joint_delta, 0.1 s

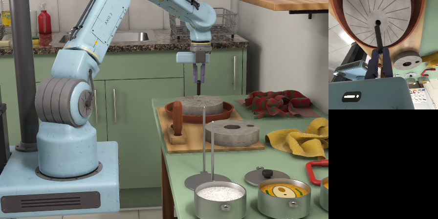R joints -62 42 -25 82 -3 73 113, 458 420 921, -1 -4 -100, 99 -17 0, 10. Torso joints 454. Camera 194 -1308 1285, 8 96 -26, 100 -9 -2

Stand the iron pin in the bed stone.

R488548486407402638473490
